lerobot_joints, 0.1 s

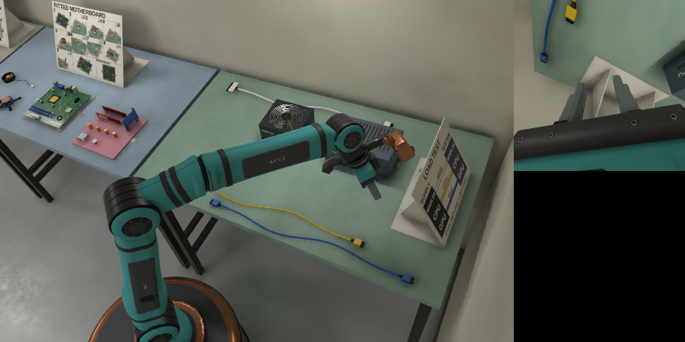R joints 15 9 89 -18 67 13, 771 -253 158, 18 -34 -92, 42 88 -24, 42. Base. Camera 200 -759 1227, 27 57 -78, 80 -58 -15
{"j1.pos": 14.8, "j2.pos": 9.3, "j3.pos": 88.8, "j4.pos": -17.8, "j5.pos": 66.9, "j6.pos": 13.4, "grip.pos": 38, "forward.pos": 0.0, "left.pos": 0.0, "turn_left.pos": 0.0}

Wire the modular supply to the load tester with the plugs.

{"j1.pos": 16.7, "j2.pos": 5.7, "j3.pos": 97.3, "j4.pos": -16.0, "j5.pos": 64.0, "j6.pos": 32.6, "grip.pos": 38, "forward.pos": 0.1, "left.pos": 0.0, "turn_left.pos": 0.0}
